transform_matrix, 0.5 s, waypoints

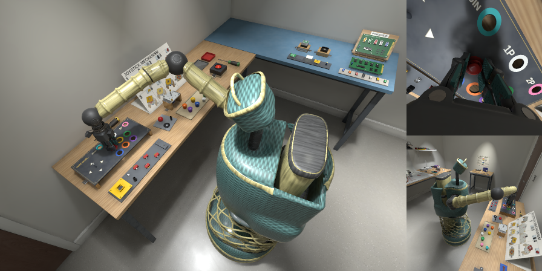R 787 111 71, -1 0 -100, 33 -94 0, 30. Base. Camera 28 513 980, 27 -55 -79, -93 -37 -5
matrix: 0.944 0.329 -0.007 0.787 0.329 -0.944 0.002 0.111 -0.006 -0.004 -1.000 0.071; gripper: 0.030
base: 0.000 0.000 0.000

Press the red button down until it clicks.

matrix: 0.946 0.324 -0.008 0.787 0.324 -0.946 0.002 0.110 -0.007 -0.004 -1.000 0.079; gripper: 0.001
